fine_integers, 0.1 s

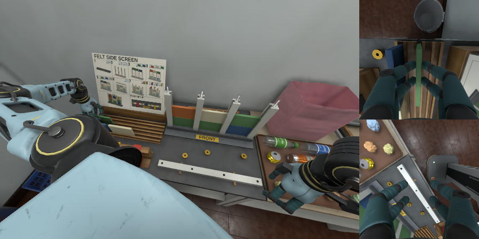R 346 -124 238, 0 -1 -100, -100 0 0, 42, tips 18 -29 131, 19 29 131, -19 29 131, -19 -29 131. L 152 724 80, 0 0 -100, 86 51 0, 5, tips 19 10 130, 19 -11 130, -19 -12 130, -19 10 130. Base. Head 41 52. Camera 109 51 662, 46 40 -79, 65 -76 0
34621,-12392,23800,22238,-22142,65,4242,1848,-2924,13104,1857,2937,13078,-1857,2940,13115,-1857,-2899,13099,15192,72425,7972,-15552,-27284,46,536,1852,1015,13014,1857,-1141,13030,-1857,-1188,12991,-1857,989,12994,0,0,0,7071,9129

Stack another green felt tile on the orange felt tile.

34619,-12403,23800,22242,-22147,56,4245,1848,-2930,13100,1857,2938,13050,-1857,2921,13087,-1857,-2999,13071,15165,72302,7994,-15548,-27285,43,0,1852,315,12728,1857,-5,12543,-1857,-236,12600,-1857,62,12623,-5,10,-2,7069,9129
